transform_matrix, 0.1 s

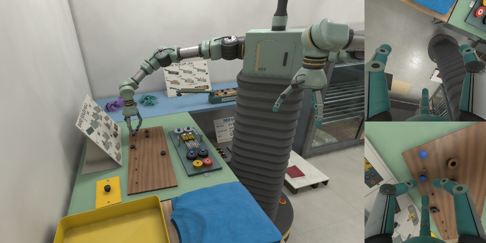R 301 -721 69, 0 1 -100, 22 98 1, 37, tips 0 -27 147, 23 13 146, -23 13 147. L 436 121 360, 0 0 -100, 0 -100 0, 142, tips 0 82 147, 71 -41 147, -71 -41 147. Base. Camera 1192 28 674, -80 -38 -46, -41 91 -4
right matrix: -0.976 0.219 -0.004 0.301 0.219 0.976 0.007 -0.721 0.005 0.006 -1.000 0.069; gripper: 0.037; thumb: 0.000 -0.027 0.147; index: 0.023 0.013 0.146; middle: -0.023 0.013 0.147
left matrix: 1.000 0.001 -0.002 0.436 0.001 -1.000 0.002 0.121 -0.002 -0.002 -1.000 0.360; gripper: 0.142; thumb: 0.000 0.082 0.147; index: 0.071 -0.041 0.147; middle: -0.071 -0.041 0.147
base: 0.000 0.000 0.000

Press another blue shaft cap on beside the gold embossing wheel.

right matrix: -0.967 0.256 0.000 0.301 0.256 0.967 -0.004 -0.730 -0.001 -0.004 -1.000 0.048; middle: -0.024 0.014 0.147
left matrix: 1.000 0.001 -0.003 0.436 0.001 -1.000 0.001 0.122 -0.003 -0.001 -1.000 0.360
